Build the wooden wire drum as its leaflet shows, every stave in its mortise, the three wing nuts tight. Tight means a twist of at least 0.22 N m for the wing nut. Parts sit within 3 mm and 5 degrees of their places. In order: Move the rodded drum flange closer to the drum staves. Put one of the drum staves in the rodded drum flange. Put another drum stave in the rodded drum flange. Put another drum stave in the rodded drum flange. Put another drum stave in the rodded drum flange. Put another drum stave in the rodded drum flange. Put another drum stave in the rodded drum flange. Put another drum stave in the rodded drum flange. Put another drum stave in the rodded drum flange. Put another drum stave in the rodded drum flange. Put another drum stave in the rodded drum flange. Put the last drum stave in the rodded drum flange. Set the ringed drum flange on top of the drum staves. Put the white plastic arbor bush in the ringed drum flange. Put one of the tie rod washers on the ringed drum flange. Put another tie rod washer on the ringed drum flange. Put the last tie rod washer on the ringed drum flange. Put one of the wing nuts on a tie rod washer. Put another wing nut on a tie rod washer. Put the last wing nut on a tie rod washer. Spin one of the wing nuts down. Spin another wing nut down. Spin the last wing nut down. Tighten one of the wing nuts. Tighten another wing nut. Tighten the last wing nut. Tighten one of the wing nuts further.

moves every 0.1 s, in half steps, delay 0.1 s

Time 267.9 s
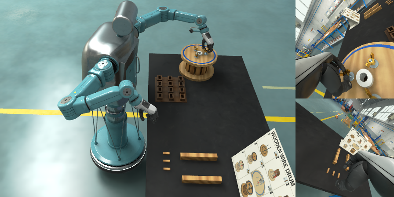C544 R508765483501600501596500471026t516518624i515575625m506543574e416739478 L612786666503600499439503579005t518468606i518440608m507455563e533742717

L500512500
L500512500
L500512500
L500508500
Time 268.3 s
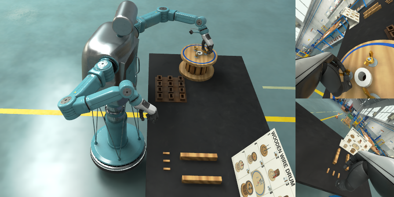C544 R508765483501600501596500471026t515518624i515575625m506543574e416739478 L612788666503600499439503579005t518468606i518440608m507455563e533742717

L500504500
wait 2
Lt500499499i500503498
Lt500499500i500501500
Lt500501500i500499500
Lt500502500i500498500
Lt500503501i500498500
Lt500503501i500497500
Lt499507500i499493500m500501504
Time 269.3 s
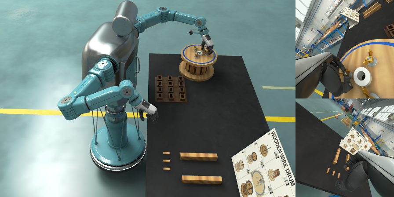C544 R508765483501600501596500471026t516518624i515575625m506543574e416739478 L612789666503600499439503579008t518470607i518438608m507455563e533743717

Lt499504499m500501506
Lt500502499m500500506
Lm500500506
Lm500500505
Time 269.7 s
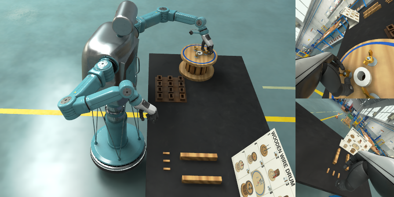C544 R508765483501600501596500471026t515518624i515575625m506543574e416739478 L612789666503600499439503579016t517475607i517432608m507456569e533743717

Lm500501504
Lm500500502
Lm500500502
Lm499500502
R500498500 L500500500
R500488500e493474503 L500490500m499500502e498504499
